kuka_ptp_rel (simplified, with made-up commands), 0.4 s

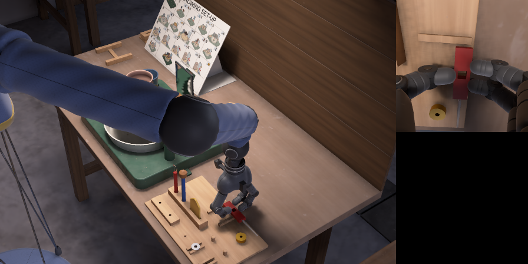R joints 86 60 -123 98 -54 -8 124, 657 -510 790, 1 -1 -100, 100 3 1, 17, tips 0 -20 158, 15 20 159, -15 19 159. Torso joints 843. Base. Camera -58 -1430 2106, 41 64 -65, 84 -54 0

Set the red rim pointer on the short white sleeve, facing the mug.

PTP_REL {A1 1.69, A2 0.23, A3 -1.03, A4 0.87, A5 -0.44, A6 0.40, A7 0.31}
GRIP(2.2)
SET_thumb({thumb_x 0.0, thumb_y 2.9, thumb_z -1.3})
SET_index({index_x 0.0, index_y -2.5, index_z -1.1})
SET_middle({middle_x 0.0, middle_y -2.6, middle_z -1.0})
